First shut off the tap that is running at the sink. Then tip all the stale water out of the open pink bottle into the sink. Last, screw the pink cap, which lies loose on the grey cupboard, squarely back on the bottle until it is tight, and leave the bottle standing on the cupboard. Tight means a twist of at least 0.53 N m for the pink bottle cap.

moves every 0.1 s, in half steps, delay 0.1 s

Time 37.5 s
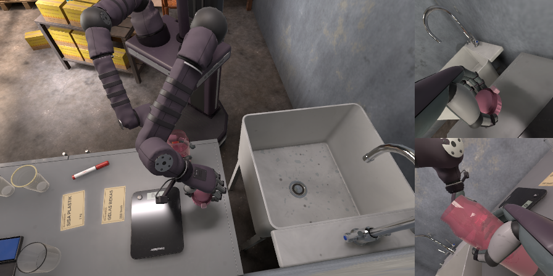C559 R488685344595504469469500405025t517516638i521560639m504551640r488562636l473577621e406625441 L499683306500600500401500512058t516494640i522422641m504421641r488428636l473427621e504596395

Rt499529495m501487494r500493498 L492398518
L487384530
L481380544500498500500
L472388561500490500500
L464400577500480500500t500457490m501516496e503458542
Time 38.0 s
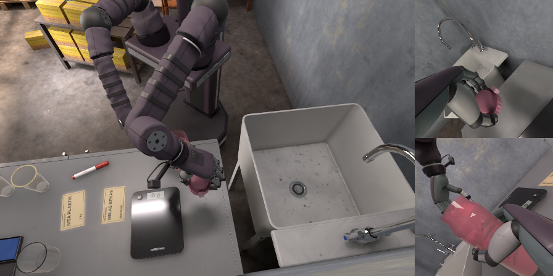C559 R488685344595504469469500405026t516515638i522559639m505551640r488562636l473577621e406625441 L496663311500600500401500511058t516494640i522422641m504421641r488428636l473427621e504587402

L456420593500468500500
L449436603502458500500
L447458611502458500500
L443476613502462500500
Rt499530494i498478492r501492497l501497499 L447492609502468500500
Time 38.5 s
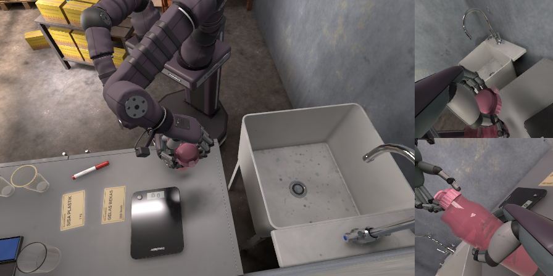C559 R488685344595504469469500405026t516515638i522559639m505551640r488562636l473578621e406625441 L487651330500600499401500487058t516494640i522423641m504421641r488428636l473427621e504580411

L453502599502474500500
L462510581502482500500
L472512561
L481512542
L487508526
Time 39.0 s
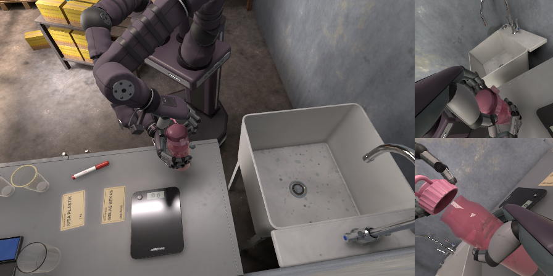C559 R488685344595504469469500405025t516515638i522559639m505551640r488561636l473578620e406625441 L479653345500600500403500476058t516494640i522423641m504421641r488428636l473427621e504576416

L494504516
hold
hold
hold
hold
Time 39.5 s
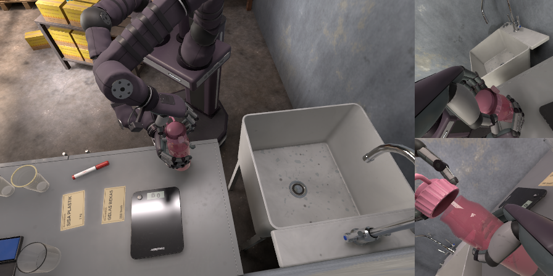C559 R488685344595504469469500405025t516515638i522559639m505551640r488561636l473578620e406625441 L479653346500600500403500476058t516494640i522423641m504421641r488428636l473427621e504576416

hold
L500500502
L502502502
L502506500
L504510500
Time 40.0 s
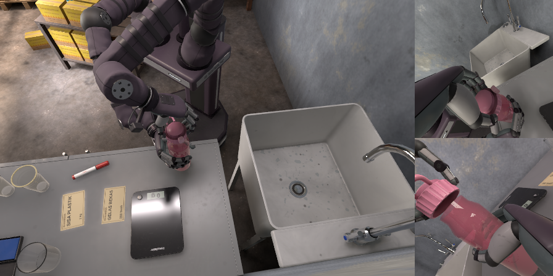C559 R488685344595504469469500405025t516515638i522559639m505551640r488561636l473578620e406625441 L479654346500600500403500476058t516494640i522423641m504421641r488428636l473427621e504576416

L502512500
L502514502
L500512502
L500510502
Rt500530494i498479492r501492496
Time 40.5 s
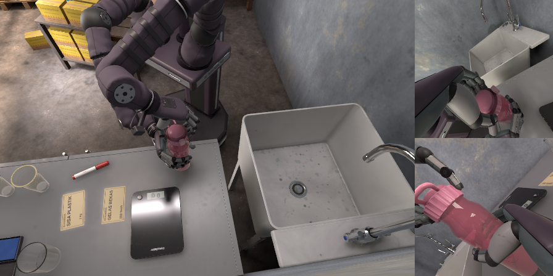C559 R488685344595504469469500405025t516515638i522559639m505551640r488561636l473578620e406625441 L479657345500600500403500476058t516494640i522423641m504421641r488428636l473427621e504576415

hold
hold
hold
L500500504
L500506504
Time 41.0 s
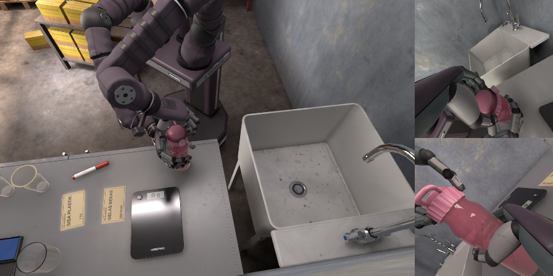C559 R488685344595504469469500405025t516515638i522559639m505551640r488561635l473578620e406625441 L479657345500600500403500476058t516494640i522423641m504421641r488428636l473427621e504576415

L500512504
L500516504r500504500
L498516502
L498512502500504500500
L498508502500522500500
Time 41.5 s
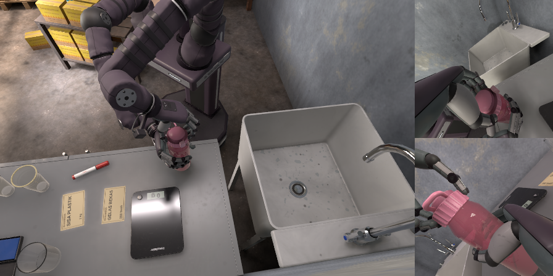C559 R488685344595504469469500405025t516515638i522560639m505551640r488561635l473578620e406625441 L479660345500600500403500476058t515494640i522422641m504421641r487428637l473427621e503577414

L500502504500546498500
L500502504498578498500
Ri498480493r500492496 L500502504498606498500
R498496504 L498502504498624498500
L498502504500634498500
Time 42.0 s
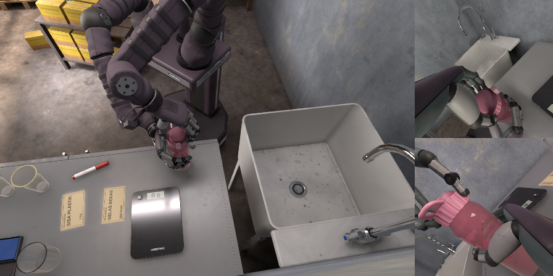C559 R488685344595504469469501405025t516515638i521560639m505552640r488562635l473578620e406625441 L479660345499600500403499525058t515494640i522423641m504421641r487428637l473427621e509572423

L498502504500638498500t503454488i498528492m500518495r501507498l500503500
L500502506500638498500
L500502506498638498500
L500502506498638498500
L500502506496628498500
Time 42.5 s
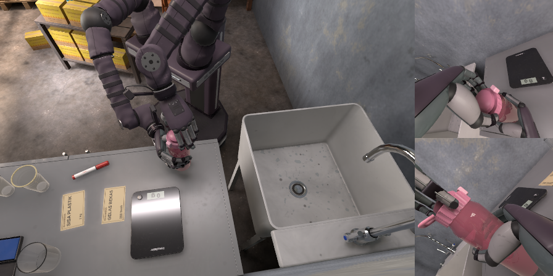C559 R488685344595504470470501405025t516516638i521560639m504552640r488562635l473578620e406625441 L478660345500600502460498592057t519495640i521423641m503422641r487430636l473429621e520566440

L502502506496616500500
L502502506496602500500t498454488m501517496
L502502504498588500500
L502500502496574500500
L504500502498566500500t496454488
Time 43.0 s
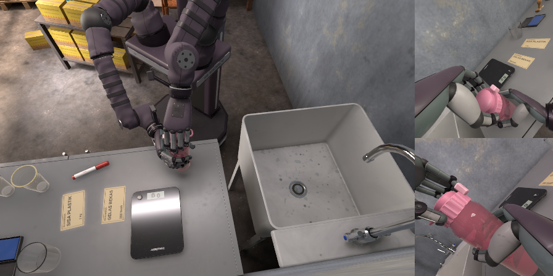C559 R488685344595503470470500405025t516516638i521560639m504552640r488562635l473578620e406626441 L478661346500600501526499597057t519494640i521422641m503422641r487430636l473429621e524565447

L504502502498562500500
L502502502498560500500
L502502502498560502500
L500502504498562502500
L500502504498562502500t495454488m502517495
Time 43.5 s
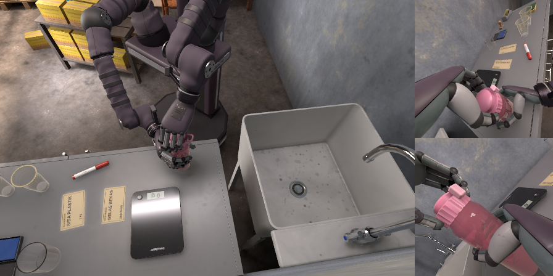C559 R488685344595504470469501405025t516516638i521560639m504552640r488562635l473578620e407625441 L479661346500600501561499579057t519494640i521422641m503422641r487430636l473429621e524566444

L498502504500566500500
L498502504500578500500
L500502502500592500500t495454488
L500502502500608502500
L502502502500620502500
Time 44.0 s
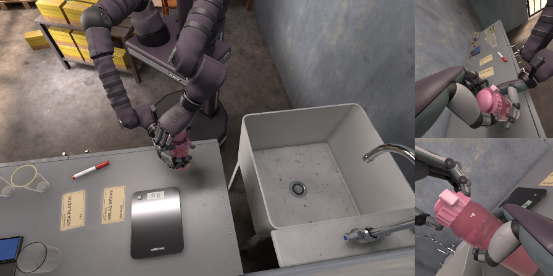C559 R488685344595504469469501405025t516516638i521560639m504552640r488562635l473578620e406625441 L479661347501600500595499530057t517494641i521422641m504422641r487429636l473429621e520568435

L502502502500630502500
L502502502500636502500
L504502500502638502500
L504502500502638502500
L504502500502634500500
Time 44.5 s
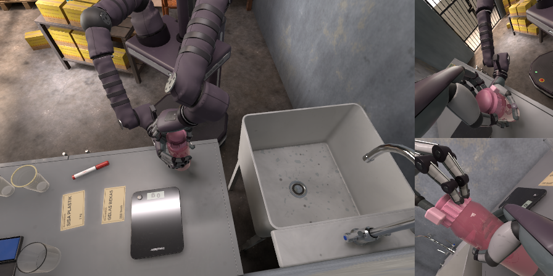C559 R488685344595504469469501405025t516516638i521560639m504552640r488562635l473578620e406625441 L479661347500600499588500453057t517494640i521422641m504421641r487429636l473429621e511576416

L502500500502624500500
L502500500500608500500
L502500500500592500500
L502500500500576500500
L502500502500564498500t494454488
